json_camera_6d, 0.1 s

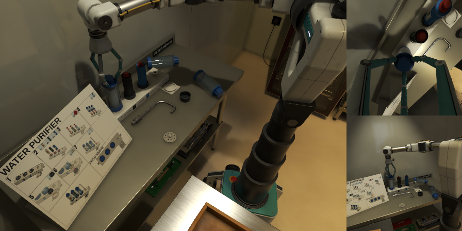R -269 -152 1044, 0 67 74, 86 38 -34, 50, tips 0 -31 199, 27 15 199, -27 16 199. Base. Camera 884, 0 -67 -74
{"arm": {"position": [-0.269, -0.152, 1.044], "rotation": [0.512, -0.637, 0.576, 0.859, 0.382, -0.341], "gripper": 0.050, "thumb": [0.000, -0.031, 0.199], "index": [0.027, 0.015, 0.199], "middle": [-0.027, 0.016, 0.199]}, "base": [0.000, 0.000, 0.000]}

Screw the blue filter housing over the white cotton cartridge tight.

{"arm": {"position": [-0.269, -0.152, 1.044], "rotation": [0.513, -0.636, 0.576, 0.858, 0.382, -0.342], "gripper": 0.037, "thumb": [0.000, -0.027, 0.199], "index": [0.023, 0.013, 0.199], "middle": [-0.019, 0.011, 0.199]}, "base": [0.000, 0.000, 0.000]}
